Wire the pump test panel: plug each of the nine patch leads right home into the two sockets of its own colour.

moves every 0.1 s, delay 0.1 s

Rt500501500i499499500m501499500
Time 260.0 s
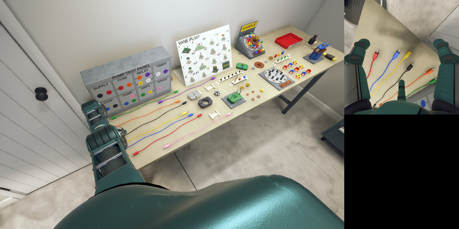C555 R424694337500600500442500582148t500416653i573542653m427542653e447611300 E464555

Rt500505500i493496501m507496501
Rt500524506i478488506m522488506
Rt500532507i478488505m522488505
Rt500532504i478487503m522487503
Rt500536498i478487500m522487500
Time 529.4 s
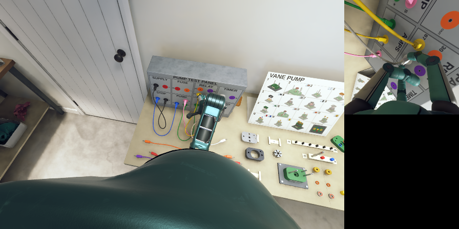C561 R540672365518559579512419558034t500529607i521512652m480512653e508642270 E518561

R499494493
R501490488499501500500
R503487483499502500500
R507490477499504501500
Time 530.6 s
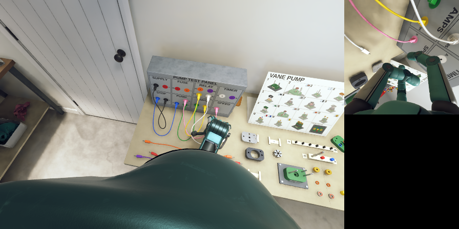C561 R553686336541562567533422553034t500530606i520512652m480512653e502647252 E518561

R519539475498513501500
R514536479499510501500
R510530484499508501500
R506522491499505501500
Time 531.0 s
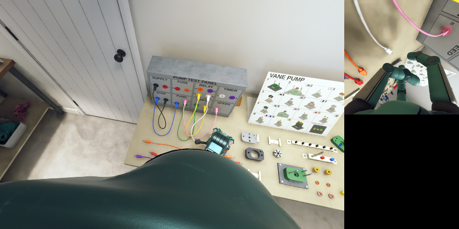C561 R560702326551564558543423548034t500529606i520512652m480512653e500647248 E518561

R503514496499503500500
R501508499
R500504500500500500500
hold
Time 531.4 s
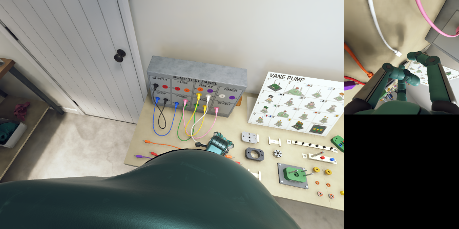C561 R561708324553565555545424547034t500529607i520512652m480512653e500647248 E518561

R500500500
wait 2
R500503501
R499505501
R498509501
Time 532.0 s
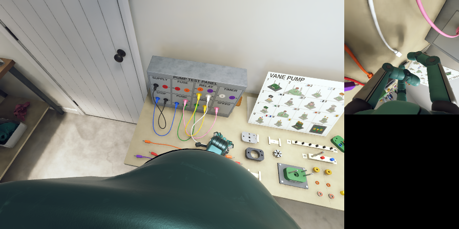C561 R561708325553565555545424546034t500530606i520512652m480512653e501647248 E518561

R498511501
R499512501
R500511501
R500508500
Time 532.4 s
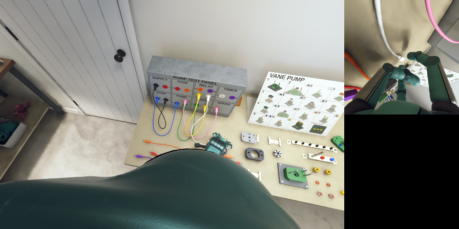C561 R561712325553565555545424546034t500529606i520512652m480512653e501647249 E518561

R500505500
hold
R500501500
hold
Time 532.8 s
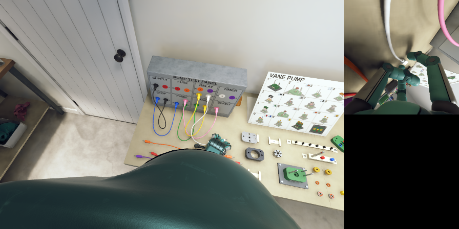C561 R561715325553565555545424546034t500529606i520512652m480512653e501647249 E518561

hold
Ri492495500m509495500
Ri483490492m518489490
Ri482489490m518489490
Ri482490488m518490488
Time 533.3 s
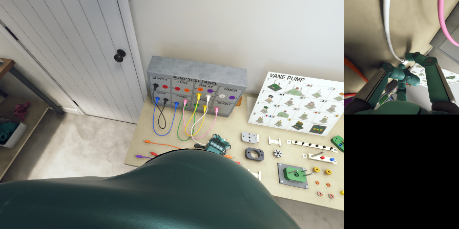C561 R561714325553564555545423546024t500530606i514508651m486508652e502647250 E518561

Ri483490488m517490488
Ri483490488
hold
Rm518490488
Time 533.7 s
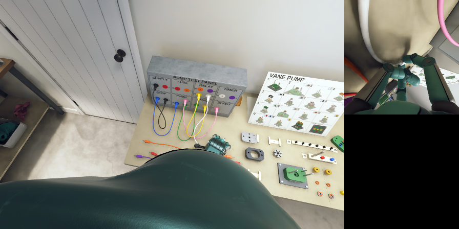C561 R561715325553564555545424546020t500529607i510506648m487507650e501647250 E518561

hold
hold
hold
R500497500
R499491501
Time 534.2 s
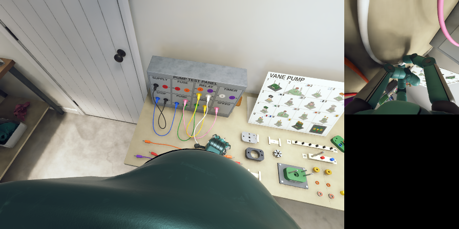C561 R561715325553564555545424546020t500529607i510506648m487507650e502647250 E518561

R499481506500497499500
R498473511501494499500
R496465517501490500500
R494458522501487500500
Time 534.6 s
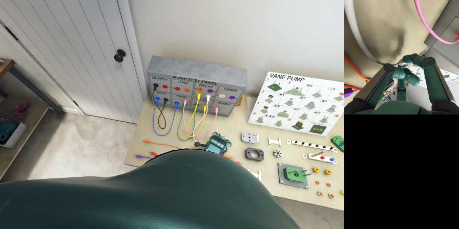C561 R560708327551564557542423548020t500529606i510506648m487507650e501647249 E518561

R493454526500484499500
R492454528501483499500
R492454528501483500500
R493455528501483500500
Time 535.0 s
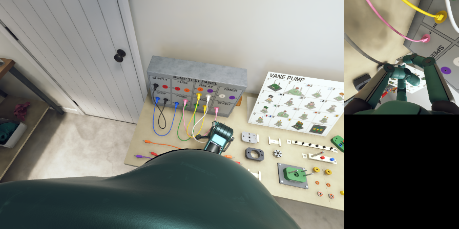C561 R557690338538563567531423555020t500529607i510506648m487507650e504646254 E518561

R494458527501484499500
R494463525501486499500
R496472521500490500500
R498481518500493500500
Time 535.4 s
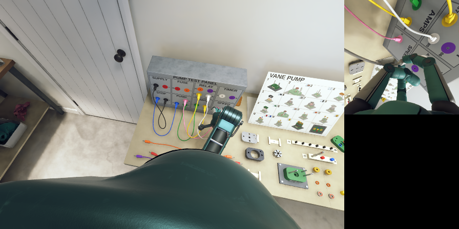C561 R554672349522562575517422560020t500529606i510506648m487507650e510644263 E518561

R500490513
R501497509
R501500506
R501500504
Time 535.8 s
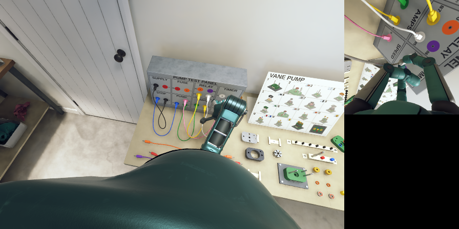C561 R553667354518563576514422561020t500530606i510506648m487507650e513642269 E518561

hold
hold
hold
R500500501
R501500502501499501500
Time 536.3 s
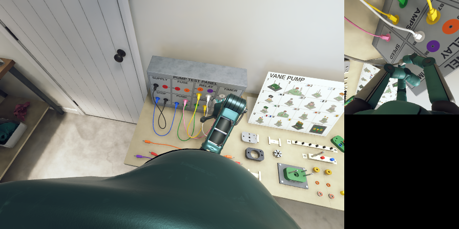C561 R554667356518562576514422561020t500529606i510506648m487507650e514641270 E518561

R501500504
R501500504
R501500505
R501500505
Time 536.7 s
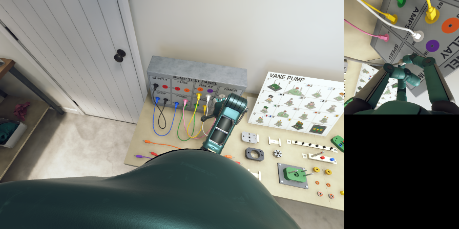C561 R554667357517562577514421560020t500529606i510506648m487507650e514641271 E518561

R501500506
R501499506
R501499506
R501500506
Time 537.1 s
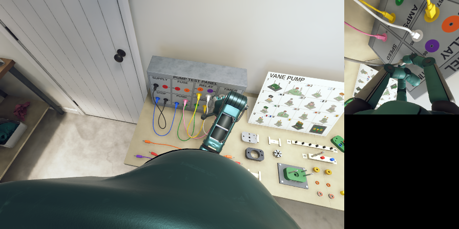C561 R555667360517562577514422560020t500529607i510506648m487507650e515640273 E518561

R502500507
R502500508
R502501508
R502500509
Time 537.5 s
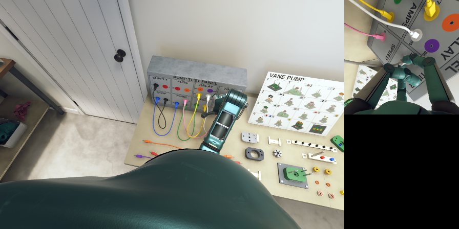C561 R555667362517562577514422561020t500529606i510506648m487507650e516639275 E518561

R502500510
R503500512
R503500514
R503500514
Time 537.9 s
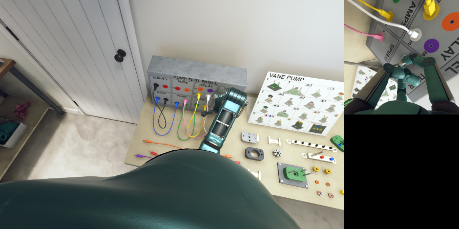C560 R556667364516562577514422561020t500529607i510506647m487507649e517639277 E518561

R504499514t500500499
R504499516t500500498
R501501503
hold
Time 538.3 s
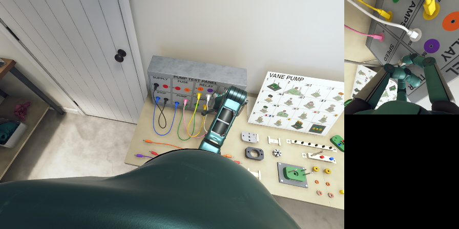C560 R556667365516563576514422561020t500529605i510506647m487507649e518638279 E518561

Rt500500501
hold
R501500504500500500500
hold
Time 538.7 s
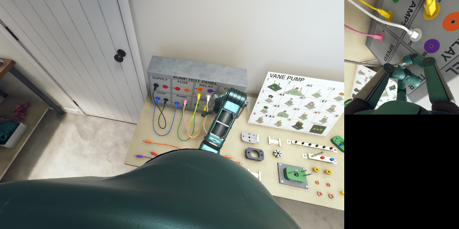C561 R555667363517562577514422560020t500530606i510506647m487507649e516639276 E518561

R501500503
R500499499
R500499498
R500500498
